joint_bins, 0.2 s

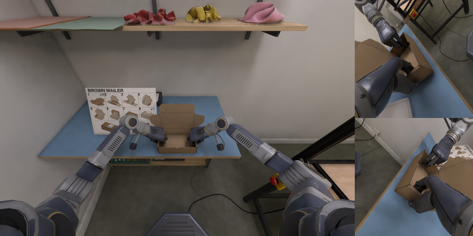R joints 46 56 -85 82 83 -62 -66, 507 -105 833, 21 0 -98, 0 100 0, 11, tips 15 33 124, 24 59 125, 4 59 125, -10 43 56, -22 42 51. L joints 41 44 -65 82 69 -75 -70, 509 107 836, 21 0 -98, 1 100 1, 11, tips 14 -36 124, 23 -62 124, 4 -62 125, -10 -43 56, -23 -42 51. Torso joints 575. Base. Head 0 45. Camera 115 0 1439, 70 0 -71, 0 -100 0

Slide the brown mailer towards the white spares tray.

129 134 132 137 129 121 137 92 128 120 128 128 137 128 129 137 128 128 127 131 128 127 131 128 132 131 136 130 122 136 93 128 138 128 128 122 129 129 122 129 128 129 131 129 130 131 128 128 128 128 128 128
